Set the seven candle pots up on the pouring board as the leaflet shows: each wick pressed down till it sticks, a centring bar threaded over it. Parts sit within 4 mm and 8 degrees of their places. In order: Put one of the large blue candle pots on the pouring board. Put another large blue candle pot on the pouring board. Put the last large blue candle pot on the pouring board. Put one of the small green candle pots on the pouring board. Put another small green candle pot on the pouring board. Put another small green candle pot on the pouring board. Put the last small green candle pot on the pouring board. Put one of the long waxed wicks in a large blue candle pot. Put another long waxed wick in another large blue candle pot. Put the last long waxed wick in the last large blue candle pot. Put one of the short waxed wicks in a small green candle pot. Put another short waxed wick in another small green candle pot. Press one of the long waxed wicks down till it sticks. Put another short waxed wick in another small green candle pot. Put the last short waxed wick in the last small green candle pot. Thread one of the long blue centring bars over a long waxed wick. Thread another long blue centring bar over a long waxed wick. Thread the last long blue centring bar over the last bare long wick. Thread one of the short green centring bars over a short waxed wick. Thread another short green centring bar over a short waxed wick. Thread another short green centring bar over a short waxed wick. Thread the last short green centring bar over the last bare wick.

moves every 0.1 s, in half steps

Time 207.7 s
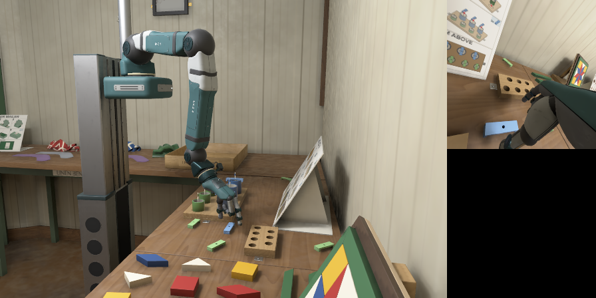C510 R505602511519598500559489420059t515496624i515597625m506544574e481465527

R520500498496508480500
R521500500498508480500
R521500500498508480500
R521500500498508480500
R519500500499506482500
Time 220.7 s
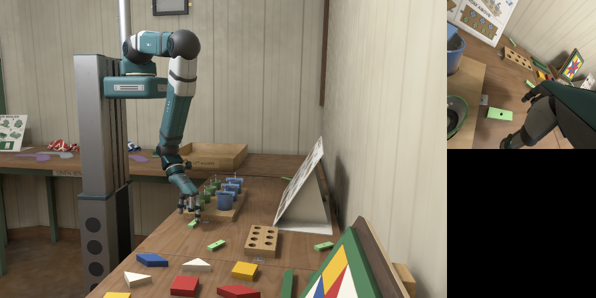C510 R471602521498600496564498423056t515498624i515595625m506544574e470467518

R551500501487490485500
R555500502487492485500
R555500502488492483500
R553502503488492483500
R542518502490492486500
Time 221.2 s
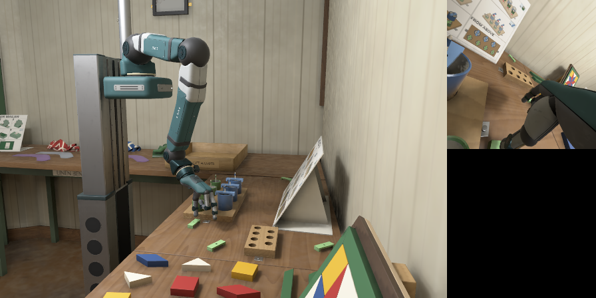C510 R485602521512598486568481429056t515498624i515595625m506544574e477472524

R528532504493496490500
R499530511
R470518518499504498500
R448508514500508500500
R440504508500512500500
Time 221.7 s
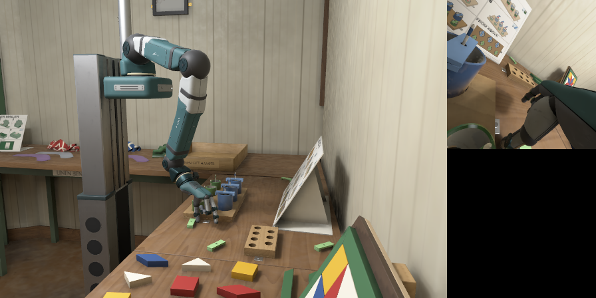C510 R483607523516597483566476429054t516500625i515595625m506544574e476481526

R439504493500516500500t499498500
R443500486500518500500
R464484490501512502500t497497500
R483468499501504504500
R490470503507500508500
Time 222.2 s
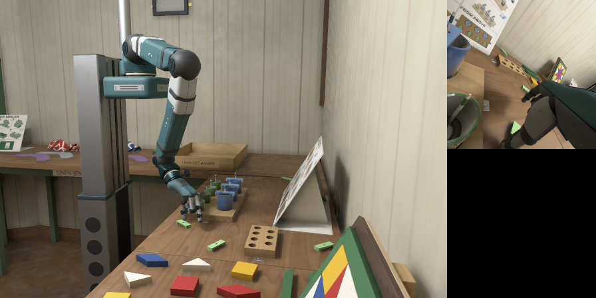C510 R473604522514597482559478422057t515497625i515595625m506544574e470480520

R486484502510500514500t501501500
R481494500513500517500t501501500
R479498498515502516500
R479498500515502516500
R483498499513500515500
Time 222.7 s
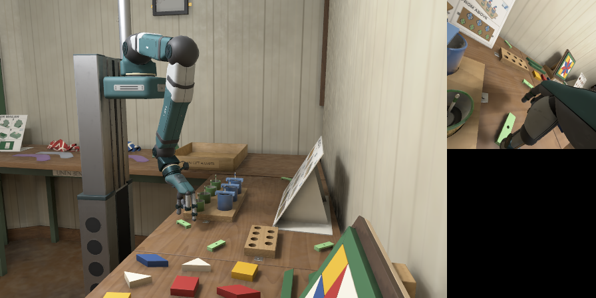C510 R468602523501600494560495421056t515498625i515595625m506544574e468471517

R489498499509500508500
hold
hold
hold
R499520504501498502500t500504500i500496500
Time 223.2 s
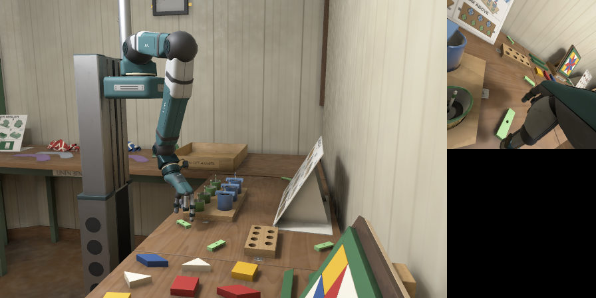C510 R466602523497600498560500420056t515498625i515595625m506544574e467468516

R497538509
R497542509t500502500i500496500
R499530504t500514500i500485500m500500498
R500516500t500505500i500493500m500500499
Rt500498500i500504500m500500501
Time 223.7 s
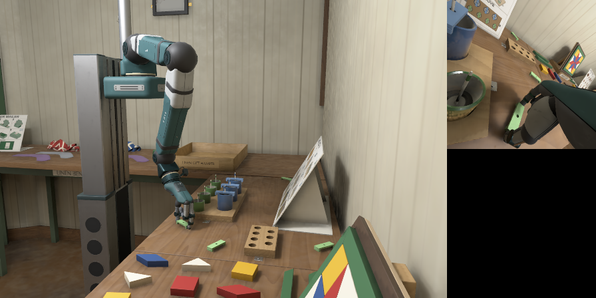C510 R466610524497600498561500421040t515508625i515583625m506544573e467476517

Rt500493500i500509500m500500501
Ri500508500
Rt500502500i500497500
Rt500502500i500496500
hold
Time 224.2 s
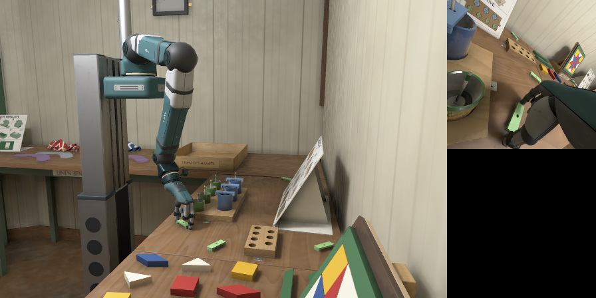C510 R466610524497600498561500421046t515505625i515588626m506544574e467476517

Rt500502500i500496500
Ri500496500
Ri500496500
Rt500502500i500496500
Ri500496500
Rt500502500i500495500
Ri500495500
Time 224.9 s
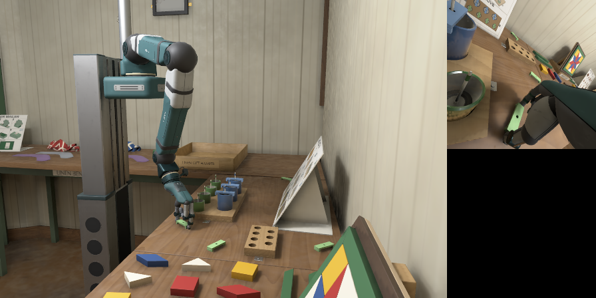C510 R466610524497600498561500421040t515507625i515581626m506544574e467476517

Rt500498500i500499500
Rt500503500i500496500m500500499
Rt500508500i500493499m500500497
Rt501511500i501491499
R500496500m500500497
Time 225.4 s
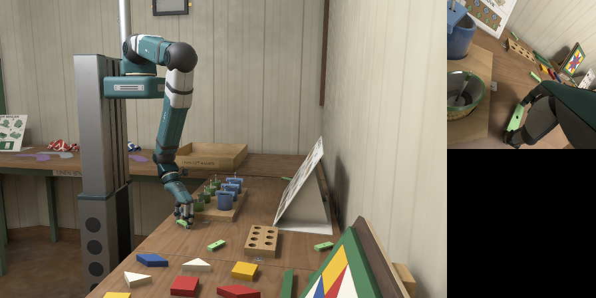C510 R466610524497600498561500421038t515508625i515578625m506544572e467476517

R500470500t500511499i501490499m500500497
R502440499m500500497
R502412501m500500497
R503402510500496500500
R511410536500488500500m500500497
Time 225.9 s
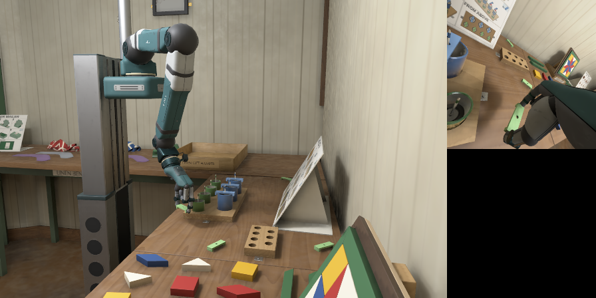C510 R466593525497600498562500421038t515508624i515578625m506544567e468460516

R522430564502480499500
R531458587502472499500m500500497
R534480598501466498500
R535494602501464498500
R534500598504462499500m500501499
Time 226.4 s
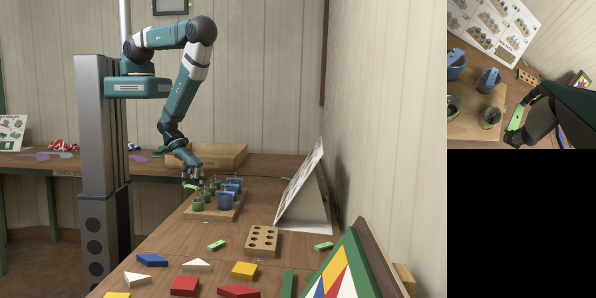C510 R473583545498600498579500439038t515508624i515578625m506544564e484455531

R533504594504462499500
R532506591502464499500
R527512575502468499500
R520518559502476499500
R511514534502486499500
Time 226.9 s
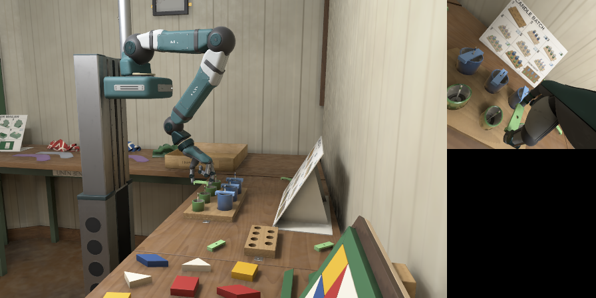C510 R480585565499600499593501464038t515508624i515578625m506545563e498459554

R505506515
hold
hold
R507506517500492500500
R512514532500486500500
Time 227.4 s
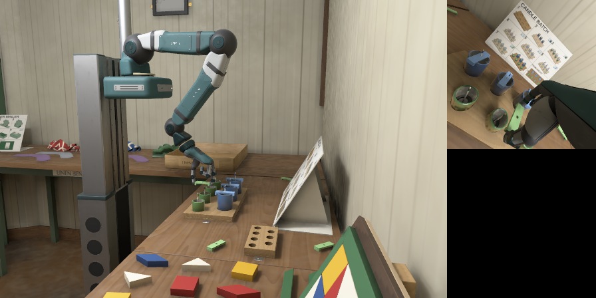C510 R481587568499600499595501468038t515508624i515578625m506545563e500460558

R511522528500488500500
R504528513
R501532502
R499532498
R500530500
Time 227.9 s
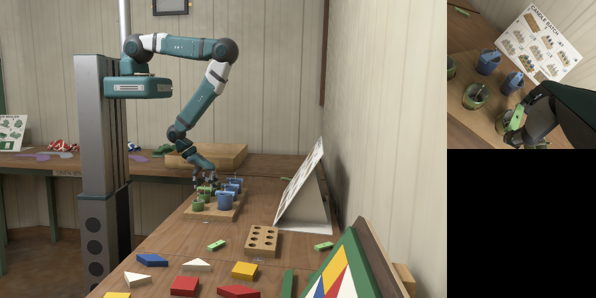C510 R482594572499600499596501474038t515508624i515578625m506545563e501467562

R501528502
R501518502
R500508500
hold
hold
Rt501508500i501492499
